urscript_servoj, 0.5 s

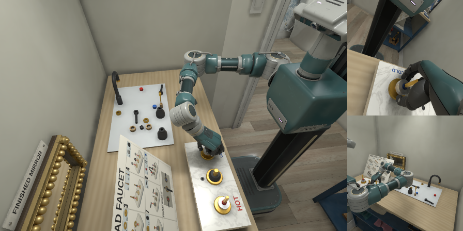R joints 89 17 -89 93 126 -85 -86, 392 87 85, 1 4 -100, -93 36 1, 41, tips 14 19 125, 23 74 126, 7 74 125, -10 40 66, -21 39 60. Torso joints 583. Base. Camera 566 456 717, -7 -67 -74, -99 12 -2
servoj([1.5523, 0.2994, -1.5522, 1.6158, 2.1980, -1.4867, -1.4950])
rq_move(147)
set_thumb([0.014, 0.019, 0.125])
set_index([0.023, 0.074, 0.126])
set_middle([0.007, 0.074, 0.125])
set_ring([-0.010, 0.040, 0.066])
set_little([-0.021, 0.039, 0.060])
set_torso([0.583])
set_base([0.000, 0.000, 0.0000])

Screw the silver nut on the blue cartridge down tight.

servoj([1.7123, 0.0107, -1.7312, 1.4856, 2.1408, -1.8853, -2.3988])
set_thumb([0.015, 0.019, 0.125])
set_little([-0.021, 0.039, 0.059])
set_base([0.000, 0.000, -0.0001])
